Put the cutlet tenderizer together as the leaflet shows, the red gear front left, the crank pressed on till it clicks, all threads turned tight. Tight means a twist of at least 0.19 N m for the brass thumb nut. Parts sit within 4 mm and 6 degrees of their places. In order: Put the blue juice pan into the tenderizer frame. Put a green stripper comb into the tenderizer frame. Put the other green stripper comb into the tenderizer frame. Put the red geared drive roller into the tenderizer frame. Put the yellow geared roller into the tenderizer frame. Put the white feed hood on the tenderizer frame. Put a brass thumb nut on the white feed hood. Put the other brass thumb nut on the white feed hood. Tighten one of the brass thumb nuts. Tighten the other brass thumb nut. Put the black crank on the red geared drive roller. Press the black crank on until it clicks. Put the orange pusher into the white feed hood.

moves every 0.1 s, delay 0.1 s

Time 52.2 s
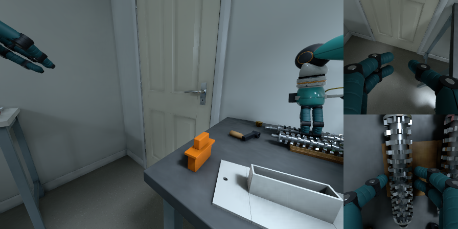C515 R615537338511599491436500423039t500471646i512528647m488528647e621469270 L429487319534564569590500456022t500520646i512481647m488481647e376503237 E496515

Rt500506500i500495500m500495500
Rt500501500i500499500m500499500
Rt500515495i500489497m500489497
Rt500529486i500477491m500478492
Rt500539478i500469486m500470487
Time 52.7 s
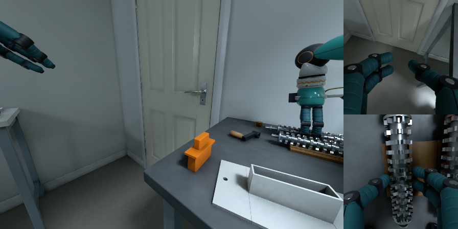C515 R615537338511599491436500423032t500476646i512525647m488524647e621469270 L429487319534564569590500456022t500520646i512481647m488481647e376503237 E496515

R499498500t500537479m500470487
R499494500t500537480i500468487m500469487
R500488501t500536480i500468486
R500483500
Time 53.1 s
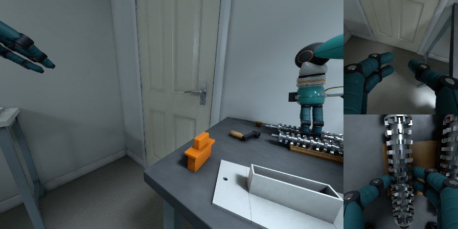C515 R615535338511599491436500423030t500478645i512524647m488524646e621469270 L429487319534564569590500456022t500520646i512481647m488481647e376503237 E496515

R500480500e500488498
R500479500
R499485500
R499493500
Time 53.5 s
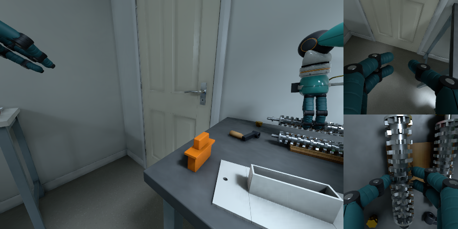C515 R615528338511599491436500423030t500477645i512524647m488524646e621465269 L429487319534564569590500456022t500520646i512481647m488481647e376503237 E496515

hold
hold
R500499500
R500494500
R500486500
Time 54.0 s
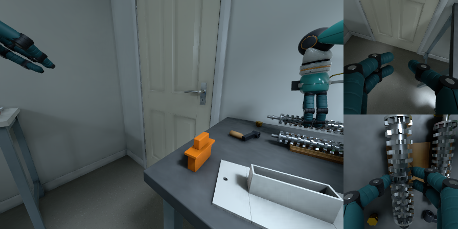C515 R615527338511599491436500423030t500477645i512524647m488524646e621464269 L429487319534564569590500456022t500520646i512481647m488481647e376503237 E496515

R500475500
R500465500
R500459500
R500456500
